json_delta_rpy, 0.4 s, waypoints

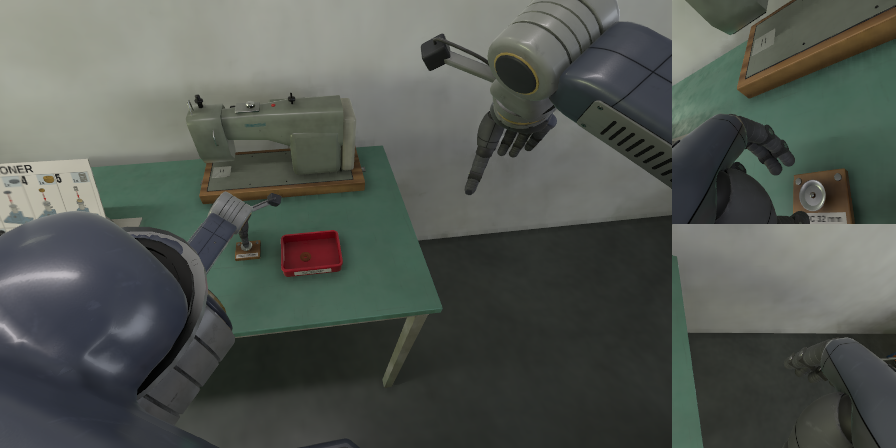R 539 83 443, 0 0 -100, 100 0 0, 96, tips 15 -12 123, 21 106 124, 4 106 125, -13 107 122, -28 104 102. L 388 565 75, 0 0 -100, -41 -91 0, 42, tips 15 -18 124, 24 -76 126, 6 -75 125, -10 -40 66, -21 -39 60. Camera 97 47 751, 53 38 -76, 58 -82 0

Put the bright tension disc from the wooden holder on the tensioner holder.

{"right": {"position": {"x": -0.3, "y": -0.2, "z": 0.1}, "rotation": {"roll": 0.0, "pitch": 0.0, "yaw": -0.1}}, "left": {"position": {"x": 3.0, "y": -1.0, "z": -34.5}, "rotation": {"roll": 0.1, "pitch": 0.0, "yaw": -0.1}, "thumb": {"thumb_x": 0.1, "thumb_y": 0.3, "thumb_z": 0.0}, "index": {"index_x": 0.0, "index_y": -0.1, "index_z": 0.0}, "middle": {"middle_x": 0.0, "middle_y": -0.1, "middle_z": 0.0}, "ring": {"ring_x": -0.1, "ring_y": -0.1, "ring_z": 0.1}, "little": {"little_x": 0.2, "little_y": 0.0, "little_z": 0.1}}}
